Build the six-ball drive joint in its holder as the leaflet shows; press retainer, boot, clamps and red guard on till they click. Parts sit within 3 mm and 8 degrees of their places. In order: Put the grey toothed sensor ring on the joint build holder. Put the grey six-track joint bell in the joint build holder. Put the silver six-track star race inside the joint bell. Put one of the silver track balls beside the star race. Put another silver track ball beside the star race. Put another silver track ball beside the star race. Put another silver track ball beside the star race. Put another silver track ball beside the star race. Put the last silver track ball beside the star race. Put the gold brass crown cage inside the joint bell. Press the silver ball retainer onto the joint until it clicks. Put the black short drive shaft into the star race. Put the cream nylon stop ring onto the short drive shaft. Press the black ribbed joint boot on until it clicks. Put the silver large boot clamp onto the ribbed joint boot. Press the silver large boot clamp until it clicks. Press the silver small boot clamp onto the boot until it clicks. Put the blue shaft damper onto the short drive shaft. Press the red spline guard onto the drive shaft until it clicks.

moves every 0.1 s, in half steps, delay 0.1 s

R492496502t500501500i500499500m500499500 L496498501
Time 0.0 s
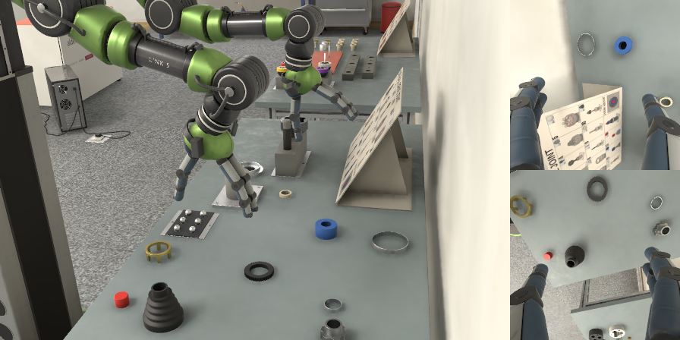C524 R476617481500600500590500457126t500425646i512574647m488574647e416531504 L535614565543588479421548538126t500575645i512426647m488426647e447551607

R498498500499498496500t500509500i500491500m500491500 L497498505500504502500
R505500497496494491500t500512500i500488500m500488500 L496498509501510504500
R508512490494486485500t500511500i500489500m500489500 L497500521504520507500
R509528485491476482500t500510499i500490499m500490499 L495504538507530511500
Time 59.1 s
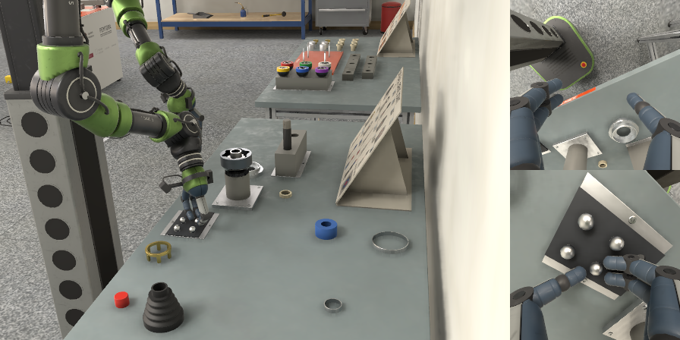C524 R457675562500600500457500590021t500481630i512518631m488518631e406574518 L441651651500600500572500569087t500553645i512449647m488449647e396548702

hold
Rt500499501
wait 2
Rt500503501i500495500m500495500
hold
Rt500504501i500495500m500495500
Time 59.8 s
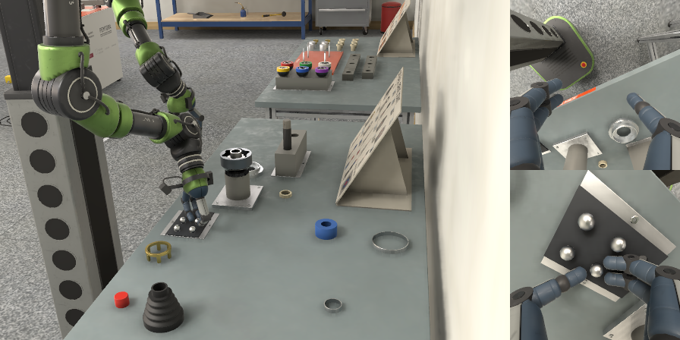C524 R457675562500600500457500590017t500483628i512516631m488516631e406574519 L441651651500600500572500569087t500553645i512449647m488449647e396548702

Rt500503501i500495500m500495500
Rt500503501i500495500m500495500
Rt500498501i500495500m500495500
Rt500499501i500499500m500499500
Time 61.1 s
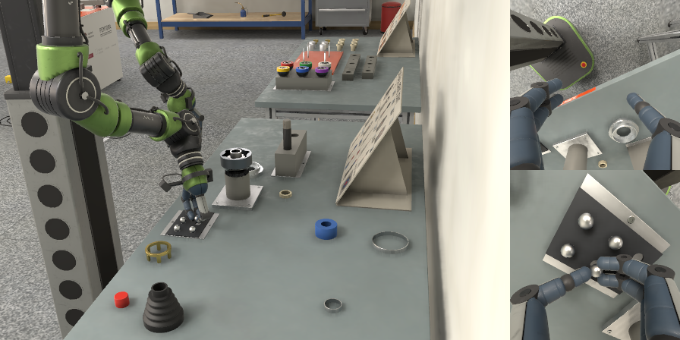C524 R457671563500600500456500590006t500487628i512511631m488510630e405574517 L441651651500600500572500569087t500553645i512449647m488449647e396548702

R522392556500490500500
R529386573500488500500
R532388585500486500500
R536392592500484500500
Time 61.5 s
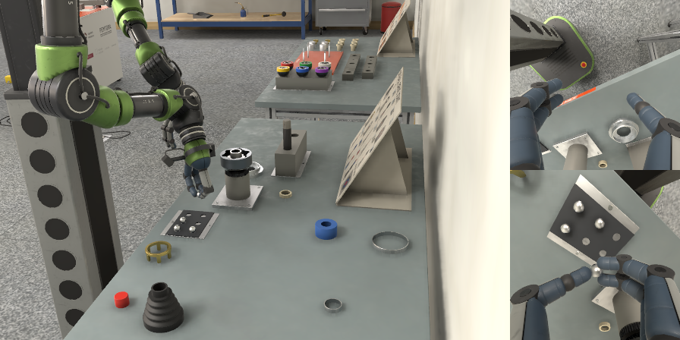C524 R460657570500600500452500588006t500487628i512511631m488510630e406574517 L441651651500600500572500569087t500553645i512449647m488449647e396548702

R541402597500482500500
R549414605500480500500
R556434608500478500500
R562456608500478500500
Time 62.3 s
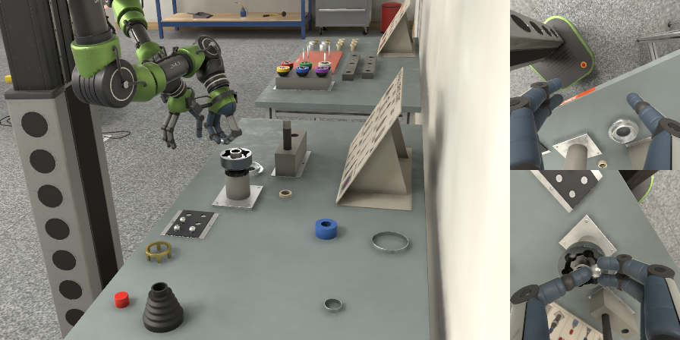C524 R475637600499600500436500577006t500487628i512511631m488510630e420575539 L441651651500600500572500569087t500553645i512449647m488449647e396548702

R503530503
R500520500
R500510498502500500500
hold
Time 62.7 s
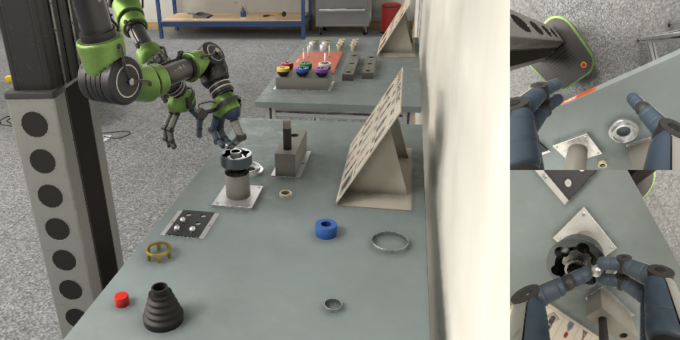C524 R477641602500600499435500576006t500488628i512511631m488510630e422575542 L441651651500600500572500569087t500553645i512449647m488449647e396548702

hold
hold
hold
Rt500502499i500498499m500499500
Rt500499500i500499500m500499500
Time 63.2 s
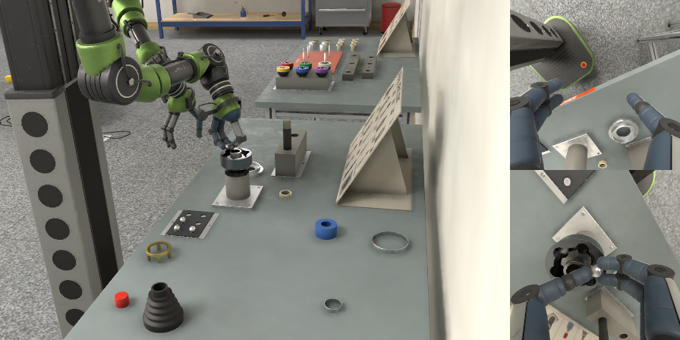C524 R477642602500600500435500576006t500488628i512511631m488510630e421575542 L441651651500600500572500569087t500553645i512449647m488449647e396548702

Rt500498500i500502500m500502500
Rt500497500i500503500m500503500
Rt500496500i500504500m500505500
Rt500494501i500506500m500507500
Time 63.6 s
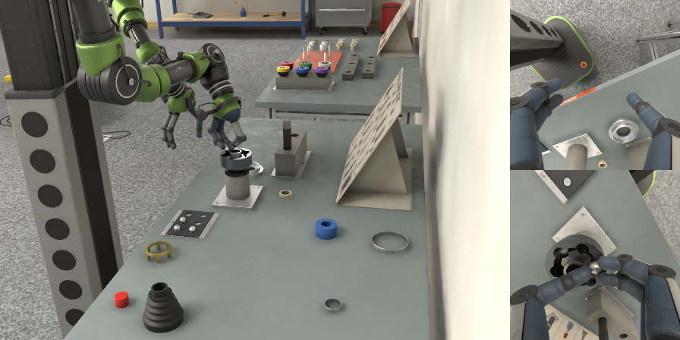C524 R477642602500600500435500576009t500486628i512512631m488511631e421575542 L441651651500600500572500569087t500553645i512449647m488449647e396548702

Rt500494501
Rt500494502
Rt500495502
Rt500499501
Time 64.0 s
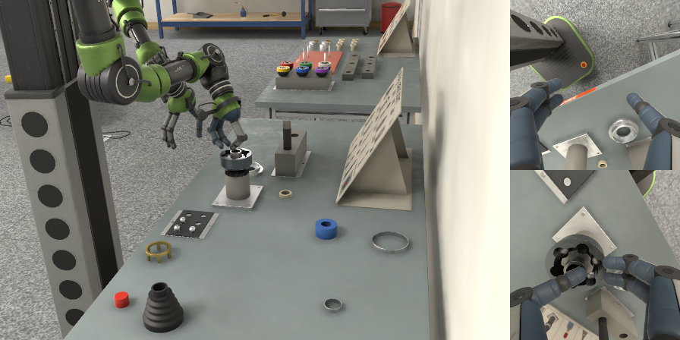C524 R477642602500600500435500576022t500479629i512518631m488518631e421575542 L441651651500600500572500569087t500553645i512449647m488449647e396548702

R498490499t500502500
R498474499
R486466487
R469470469
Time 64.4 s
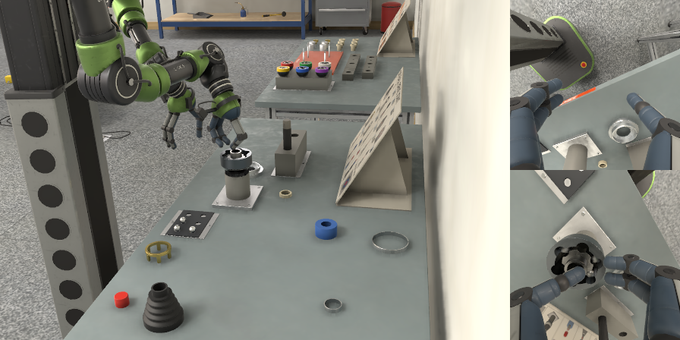C524 R476639602500600500435500576021t500480630i512518631m488518631e421575541 L441651651500600500572500569087t500553645i512449647m488449647e396548702

R448488443
R429510417
R421532400
R419552393
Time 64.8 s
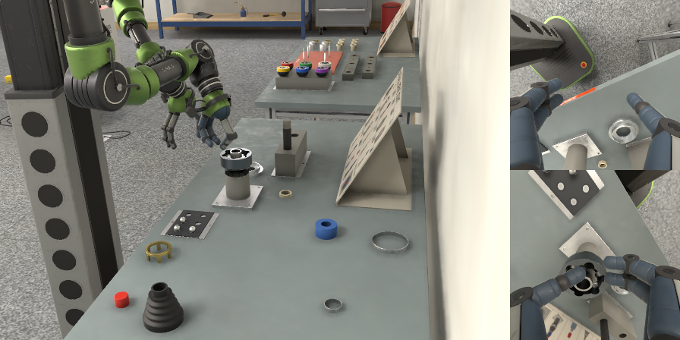C524 R467639592500600500435500576021t500480630i512518631m488518631e414576530 L441651651500600500572500569087t500553645i512449647m488449647e396548702

R424570394
R428584396
R432594404
R436598411
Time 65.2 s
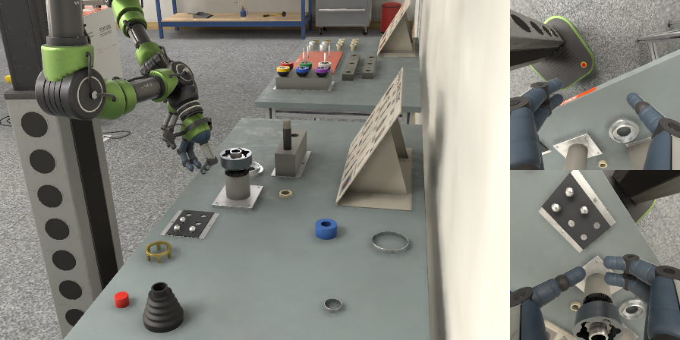C524 R457649578500600500435500576021t500480630i512518631m488518631e408574518 L441651651500600500572500569087t500553645i512449647m488449647e396548702

R443592424
R454576441
R469552460
R482528478
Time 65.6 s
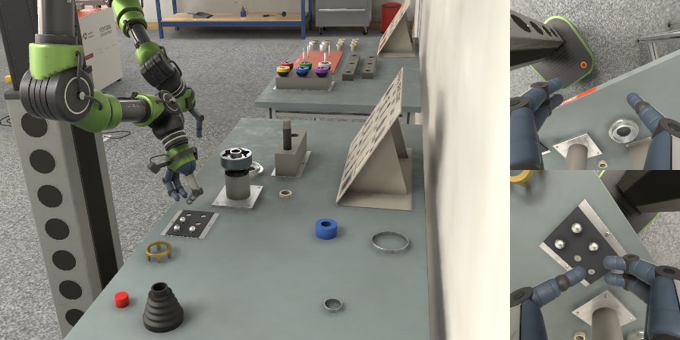C524 R449663567500600500435500576021t500480630i512518631m488518631e405572509 L441651651500600500572500569087t500553645i512449647m488449647e396548702

R493512489
hold
hold
hold
R500512498
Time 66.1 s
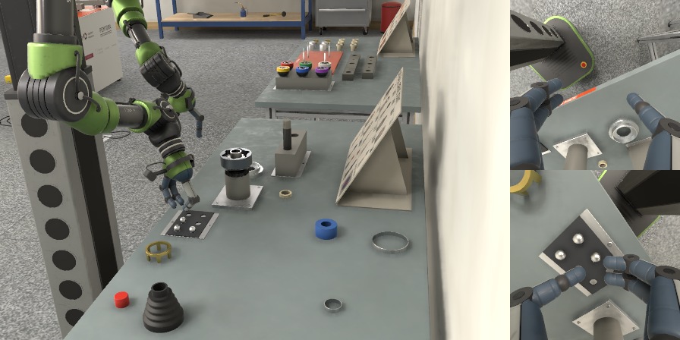C524 R447665565500600500435500576021t500480630i512518631m488518631e405572507 L441651651500600500572500569087t500553645i512449647m488449647e396548702

R500524498
R500542498
R500552500
R500552500
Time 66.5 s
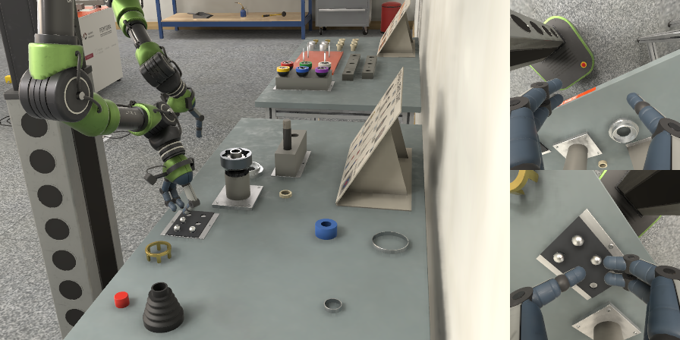C524 R447668564500600500435500576021t500480630i512518631m488518631e405572508 L441651651500600500572500569087t500553645i512449647m488449647e396548702

R500542498
hold
R500512498
hold
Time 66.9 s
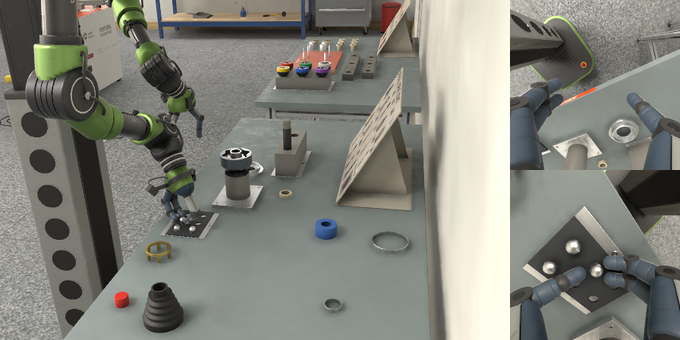C524 R448675565500600500435500576021t500481629i512518631m488518631e407573511 L441651651500600500572500569087t500553645i512449647m488449647e396548702

hold
hold
Rt500504501i500495500m500495500
hold
Ri500495500m500495500
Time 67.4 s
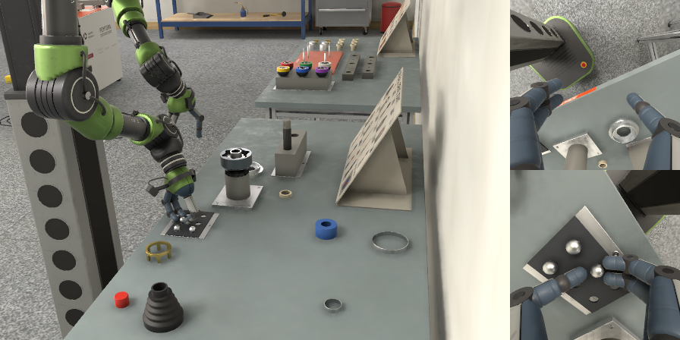C524 R448675565500600500435500576014t500484628i512515631m488515631e407573511 L441651651500600500572500569087t500553645i512449647m488449647e396548702

Rt500503501i500495500m500495500
Rt500503501i500495500m500495500
Rt500503501i500495500m500495500
Rt500499501i500500499m500500499
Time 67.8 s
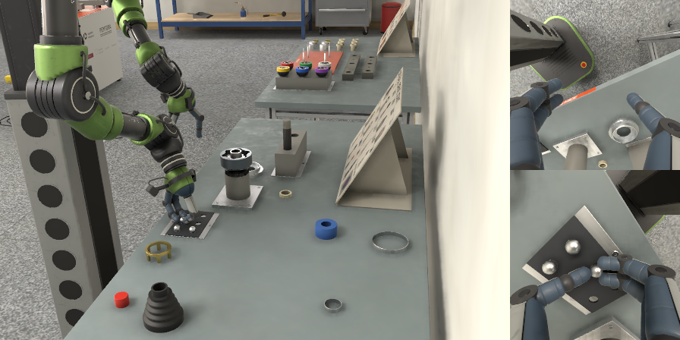C524 R448675565500600500435500576008t500486628i512511631m488511631e407573511 L441651651500600500572500569087t500553645i512449647m488449647e396548702

Rt500501499i500499498m500499498
Rt500503498i500498498m500498498
hold
R498498499
R498490499
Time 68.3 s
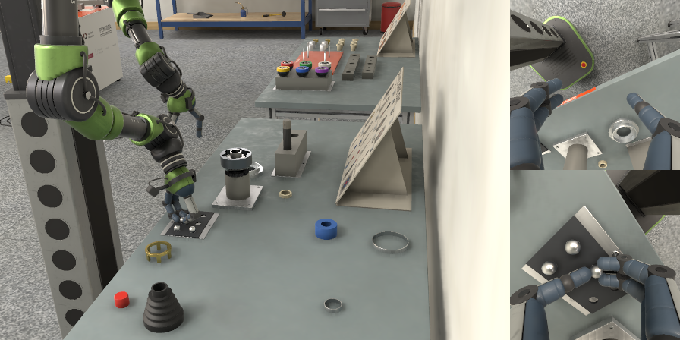C524 R448675565500600500435500576007t500487627i512511630m488511630e407573512 L441651651500600500572500569087t500553645i512449647m488449647e396548702

R502474501
R513454509i500497499
R530432519
R550412533
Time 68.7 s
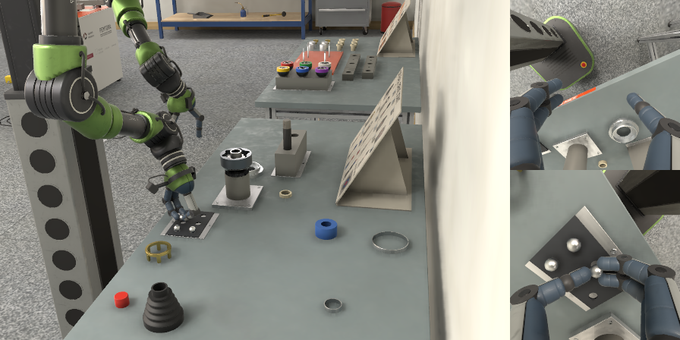C524 R448672565500600500435500576007t500487628i512511630m488511630e406573510 L441651651500600500572500569087t500553645i512449647m488449647e396548702

R567400543
R579392550
R583392551
R587392552
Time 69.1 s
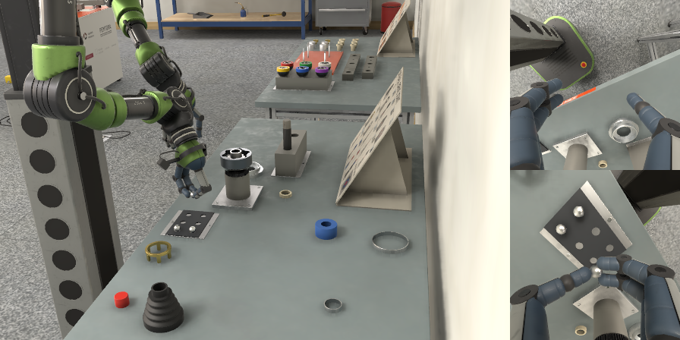C524 R458656572500600500435499576007t500487628i512511630m488511630e406574515 L441651651500600500572500569087t500553645i512449647m488449647e396548702

R590398556
R596408562
R600426568
R599448574
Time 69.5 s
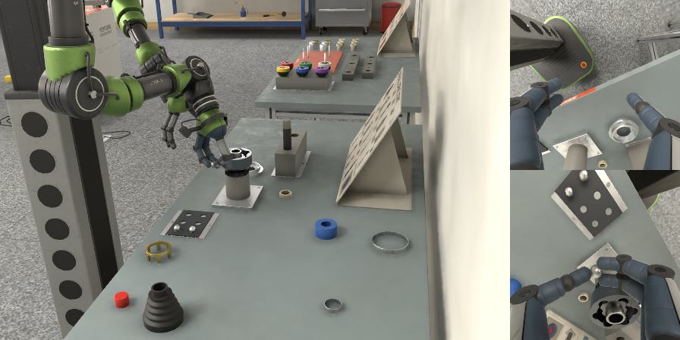C524 R470642580499600500435499576007t500487628i512511630m488511630e409575523 L441651651500600500572500569087t500553645i512449647m488449647e396548702

R585476567
R563504552500498498500
R537524532
R518534514
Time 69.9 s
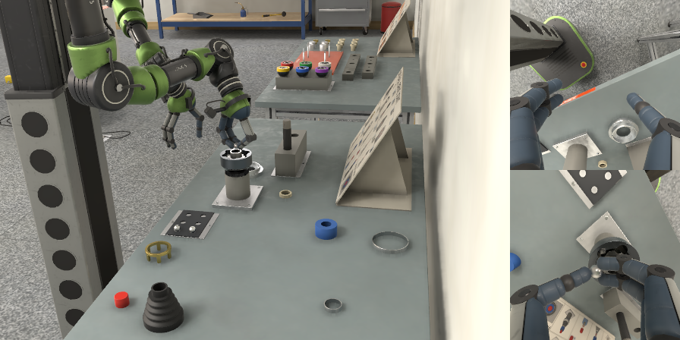C524 R484637590499600500435500576007t500487628i512511630m488511630e419576536 L441651651500600500572500569087t500553645i512449647m488449647e396548702

R505530503
hold
hold
hold
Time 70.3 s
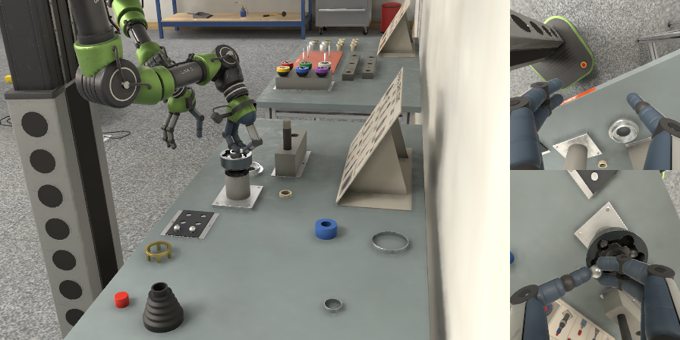C524 R487641592500600500434500575007t500487628i512511630m488511630e421575539 L441651651500600500572500569087t500553645i512449647m488449647e396548702

hold
R500500498
R500500498
Rt500501500i500499500m500499500
Rt500501500i500499500m500499500
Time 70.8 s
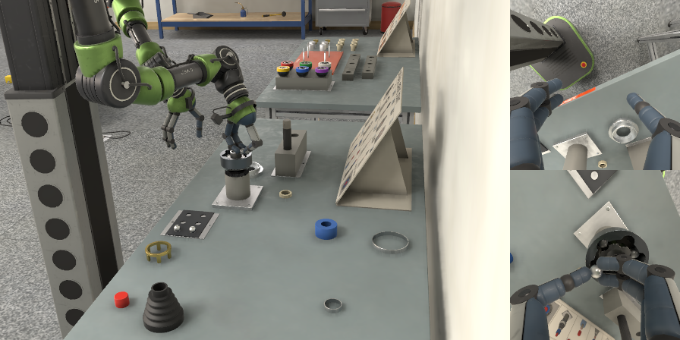C524 R487642592500600500434500575007t500487628i512511630m488511630e421575539 L441651651500600500572500569087t500553645i512449647m488449647e396548702

Rt500498500i500502500m500502500
Rt500497500i500503500m500503500
Rt500496500i500504500m500504500
Ri500506500m500506500
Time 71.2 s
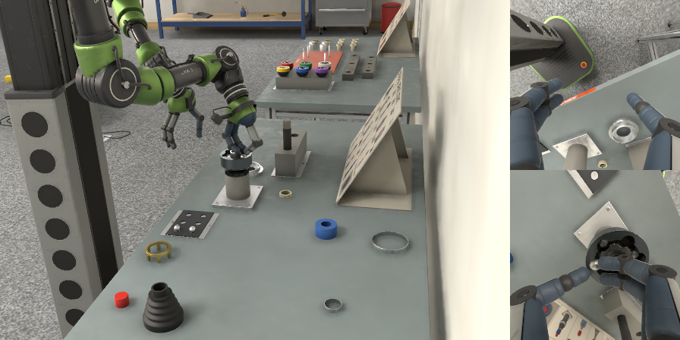C524 R487642592500600500434500575011t500485628i512513630m488513630e421575539 L441651651500600500572500569087t500553645i512449647m488449647e396548702

Rt500497501
hold
R499492496
R497476497500502500500
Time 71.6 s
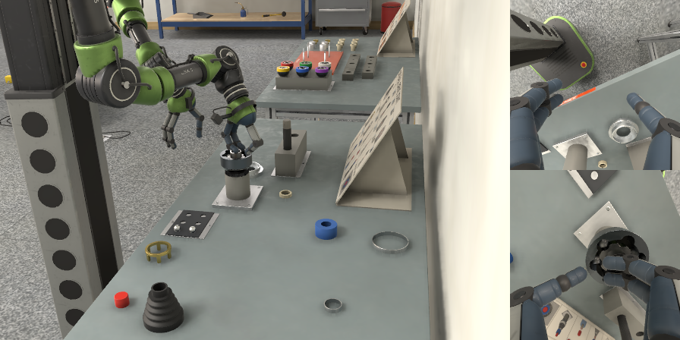C524 R487642592500600500434500575019t500481629i512518630m488518630e421575539 L441651651500600500572500569087t500553645i512449647m488449647e396548702

R487468483500504500500
R467468461500510500500
R445486431500514500500t500499500
R426506405500518500500
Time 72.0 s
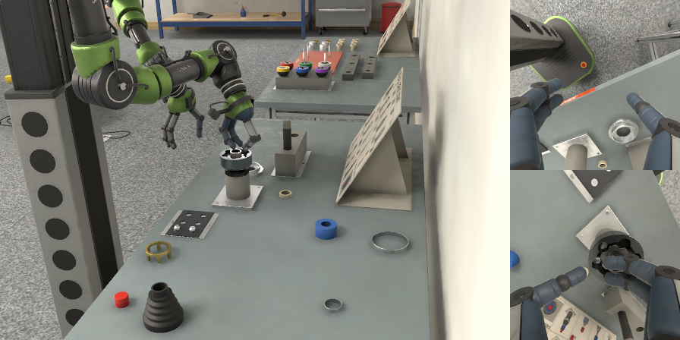C524 R484637590500600500436500577020t500481629i512518630m488518630e420576537 L441651651500600500572500569087t500553645i512449647m488449647e396548702

R417530391500520500500
R415552385500520502500
R418572389500518502500
R422586396500518500500
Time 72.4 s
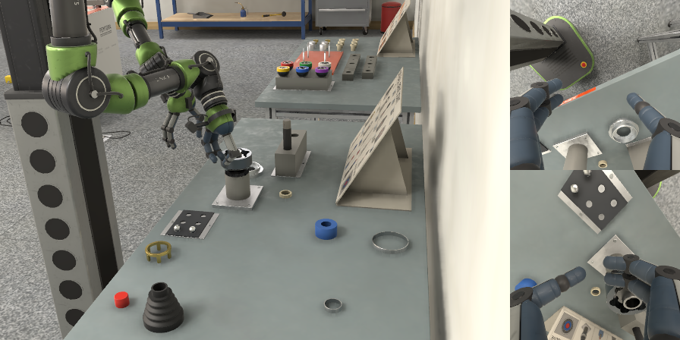C524 R472642574500600500445500583021t500480629i512518630m488518630e409575524 L441651651500600500572500569087t500553645i512449647m488449647e396548702

R424596404500516500500
R426602411500516500500
R433594424500514500500
R445578440500512500500
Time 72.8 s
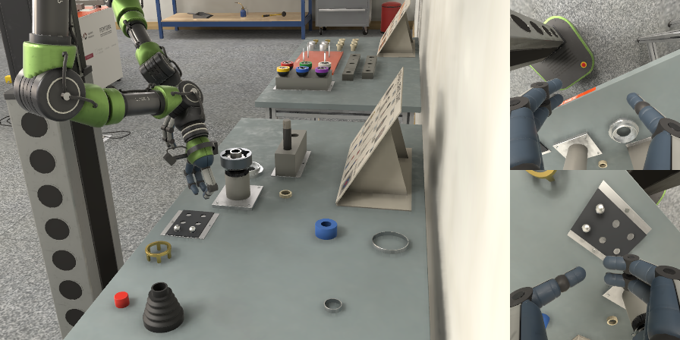C524 R461657559500600500452500588021t500480629i512518630m488518630e400572514 L441651651500600500572500569087t500553645i512449647m488449647e396548702

R463552458
R478530477500506500500
hold
hold
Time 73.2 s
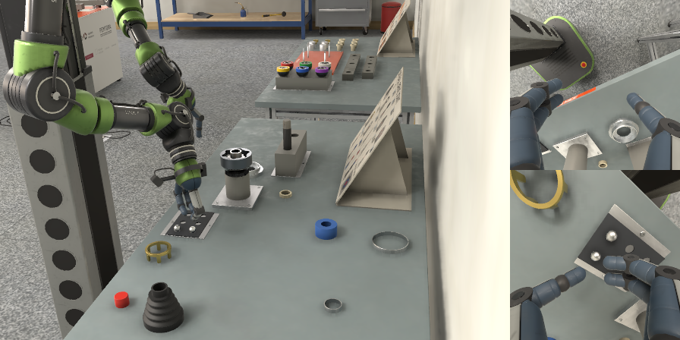C524 R455665552500600500456500590021t500480629i512518630m488518630e396571510 L441651651500600500572500569087t500553645i512449647m488449647e396548702

hold
hold
R502510500
R502524500
R502540500
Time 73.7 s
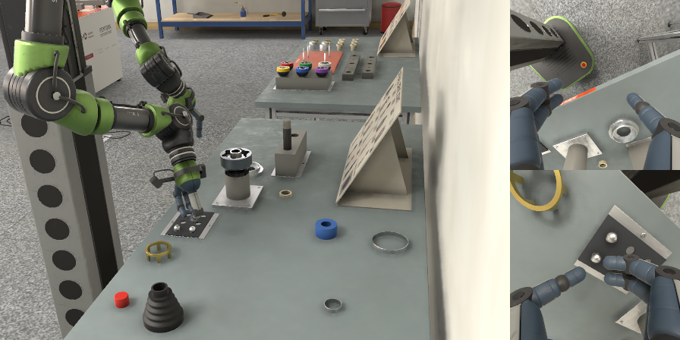C524 R455666552500600500457500590021t500480629i512518630m488518630e396571510 L441651651500600500572500569087t500553645i512449647m488449647e396548702

R500552500
R500550500500498500500
R500540500
R500524500
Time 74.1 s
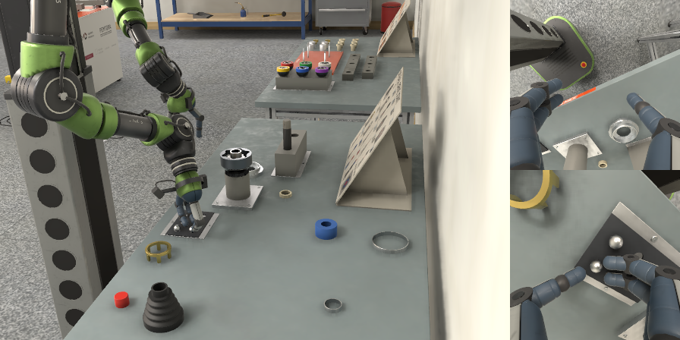C524 R455674553500600500456500590021t500480629i512518630m488518630e399572513 L441651651500600500572500569087t500553645i512449647m488449647e396548702

hold
R500506500500500500500t500500501
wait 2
R498504500t500499502
Rt500502502i500496500m500496500
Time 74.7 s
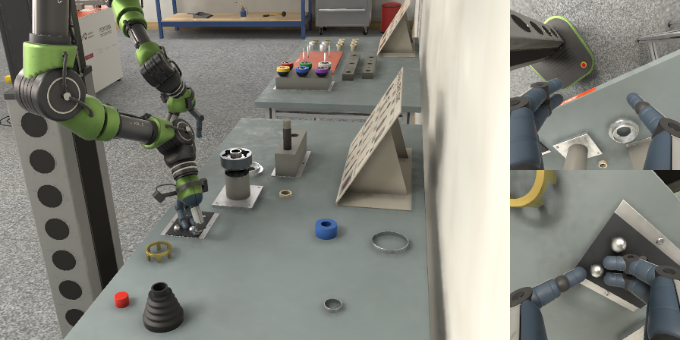C524 R455675552500600499456501590020t500481628i512518630m488518630e400573514 L441651651500600500572500569087t500553645i512449647m488449647e396548702

Rt500503501i500495500
Rt500504501i500495500m500495500
Rt500504501i500495500m500495500
Rt500504501i500495500m500495500
Rt500503501i500495500m500495500
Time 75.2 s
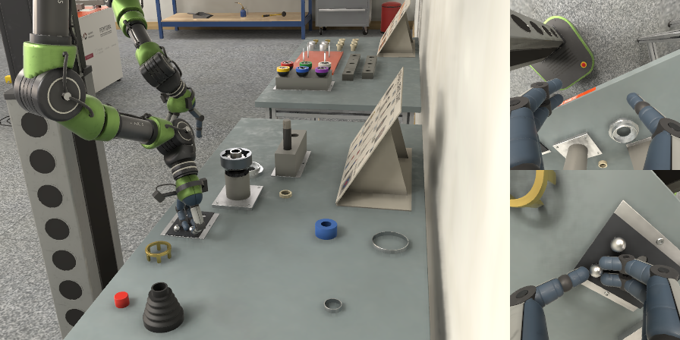C524 R455675552500600500456501590011t500485628i512513630m488513630e400573514 L441651651500600500572500569087t500553645i512449647m488449647e396548702

Rt500498501i500501500m500498500
Rt500501500i500499499m500500499
Rt500503498i500498498m500499498
R500504498i500496498m500498498
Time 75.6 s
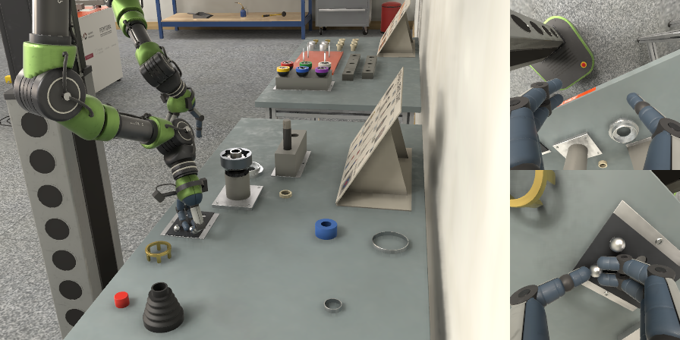C524 R455675553500600500456500590008t500486628i512511631m488510631e400573514 L441651651500600500572500569087t500553645i512449647m488449647e396548702

R500502498
R500494498i500497499
R500484500
R504464509500498500500
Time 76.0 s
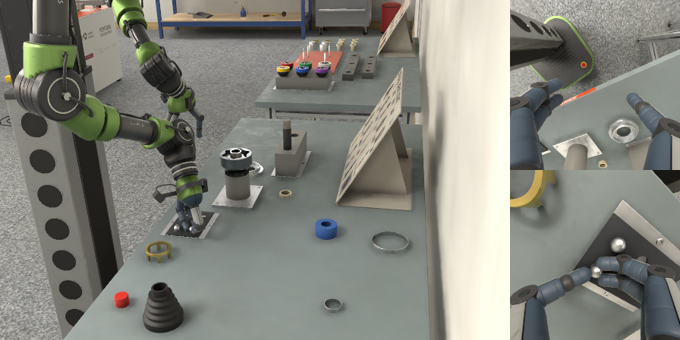C524 R455675553500600500456500590007t500487627i512511630m488510630e400573514 L441651651500600500572500569087t500553645i512449647m488449647e396548702

R510446522500496500500
R521424542500492500500
R530410562500490500500
R539398579500488500500
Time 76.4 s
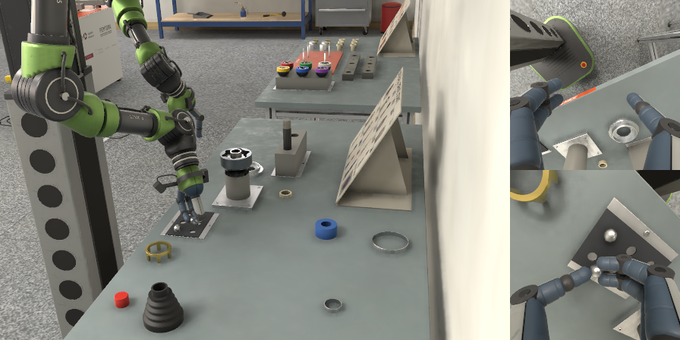C524 R456668555500600500455500589007t500487628i512511630m488510630e399572512 L441651651500600500572500569087t500553645i512449647m488449647e396548702

R541396587500488500500
R543394590500486502500
R544398592500486502500
R548404599500482502500
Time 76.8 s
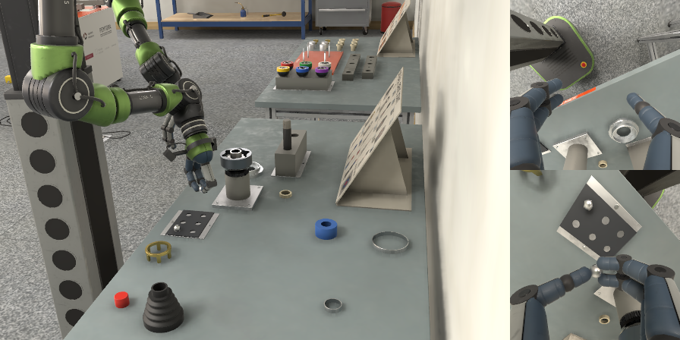C524 R463651570500600500448500585007t500487628i512511630m488510630e406574518 L441651651500600500572500569087t500553645i512449647m488449647e396548702

R549418605500480500500
R550440609500480500500
R548466608500480500500
R538496585500484500500
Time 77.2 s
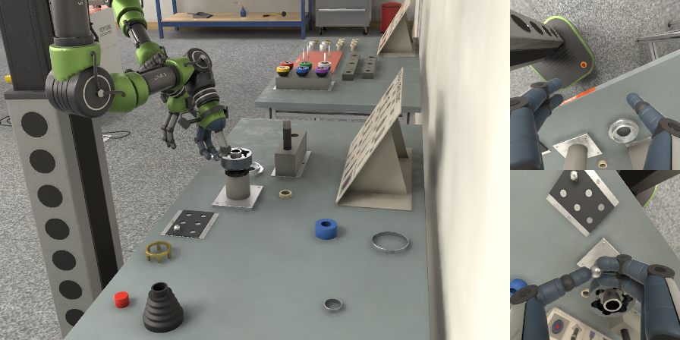C524 R470639584500600500441500580007t500487628i512511630m488510630e412576526 L441651651500600500572500569087t500553645i512449647m488449647e396548702

R525520558500488500500
R513534528
R505536511
R500526500
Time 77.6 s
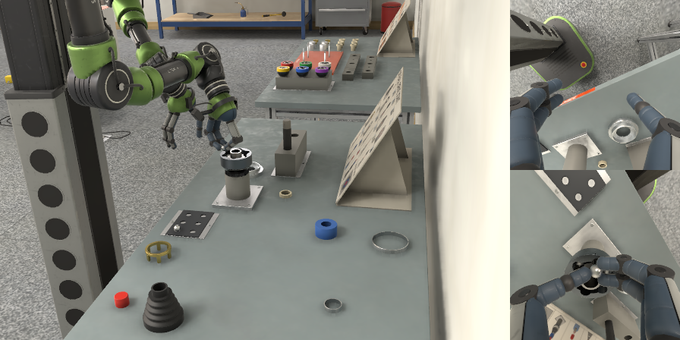C524 R475641595500600499435500576007t500487628i512511630m488510630e418576536 L441651651500600500572500569087t500553645i512449647m488449647e396548702

hold
hold
hold
hold
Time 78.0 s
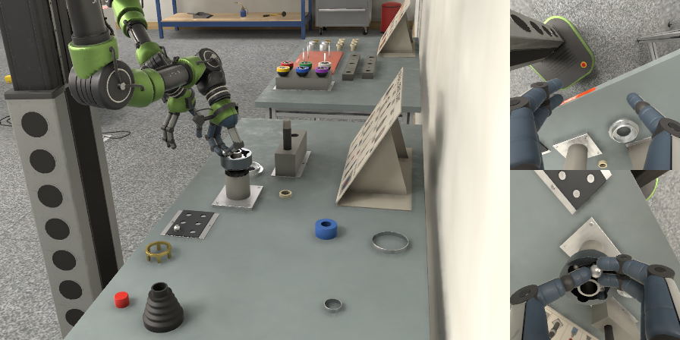C524 R475643596500600500434500576007t500487628i512511630m488510630e418576536 L441651651500600500572500569087t500553645i512449647m488449647e396548702

hold
Ri500498499m500499500
Rt500501500i500499500
Rt500499500i500501500m500501500
Rt500498500i500502500m500502500
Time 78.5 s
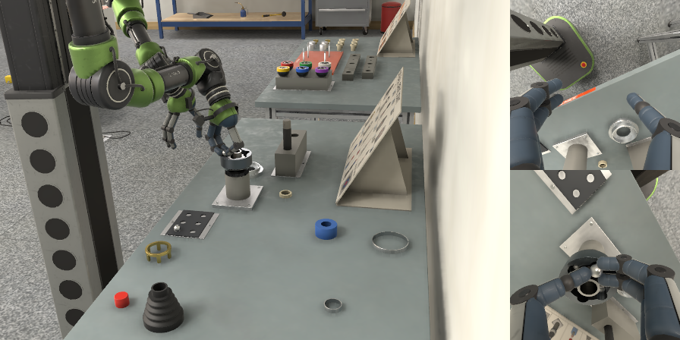C524 R475643596500600500435500576007t500487628i512511630m488510630e418576536 L441651651500600500572500569087t500553645i512449647m488449647e396548702

Rt500496500i500504500m500504500
Rt500496500i500505500m500505500
Rt500497501i500506500m500506500
Rt500498501i500504500
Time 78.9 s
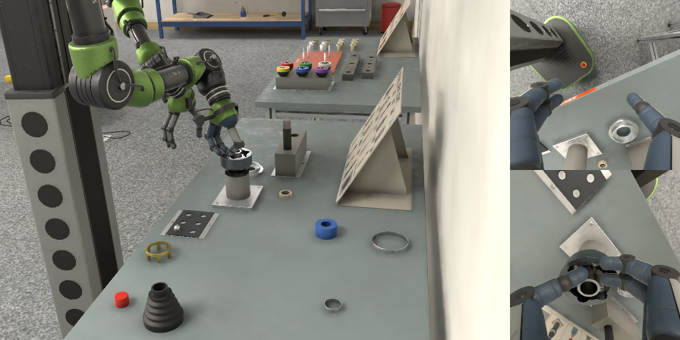C524 R475643596500600500435500576017t500482628i512516630m488516630e418576536 L441651651500600500572500569087t500553645i512449647m488449647e396548702

R500498498
R500484498m500501501
R494470493t500498501
R479466474
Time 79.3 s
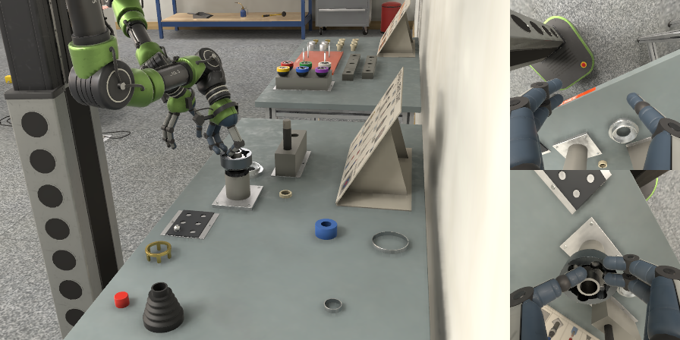C524 R475643596500600500434500576020t500481629i512518631m488518630e418576536 L441651651500600500572500569087t500553645i512449647m488449647e396548702

R459474453t500499500
R437496423
R422516402
R418538389
